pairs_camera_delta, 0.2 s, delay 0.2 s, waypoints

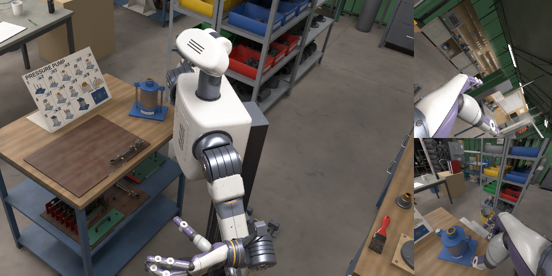R -161 -312 1976, -61 51 60, 25 -60 76, 47, tips 15 4 123, 15 90 124, 7 43 74, -10 41 66, -21 39 60. L -90 222 870, -88 -45 15, 41 -57 71, 96, tips 15 12 123, 21 -106 124, 4 -106 125, -13 -107 122, -28 -104 102. Base. Camera 1324, 11 -77 -63

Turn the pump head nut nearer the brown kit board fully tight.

done
